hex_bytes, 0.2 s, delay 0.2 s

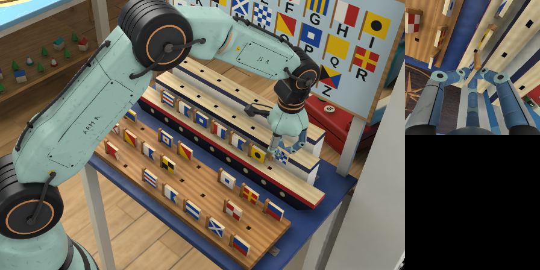R 216 831 821, 2 100 4, 68 -4 73, 3, tips 0 -14 145, 6 4 143, -6 5 143. Base. Camera 1733, 2 69 72, 100 -2 0

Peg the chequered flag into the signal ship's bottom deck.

7FB802837800800800F8A800800800800800800800800800800800800
